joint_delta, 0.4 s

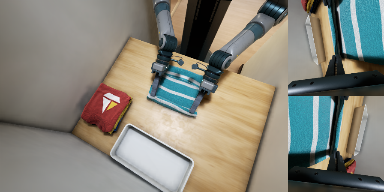R joints -10 5 -23 104 -29 -49 -49, 542 -151 52, 78 -8 -62, 62 -10 78, 4. L joints -2 7 -31 99 -15 -46 -61, 571 61 53, 76 -17 -63, -62 9 -78, 4. Torso joints 921. Camera 789 -23 812, -27 -21 -94, -31 94 -12

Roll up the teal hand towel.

R487496501488482518512496 L484501502491484526508496
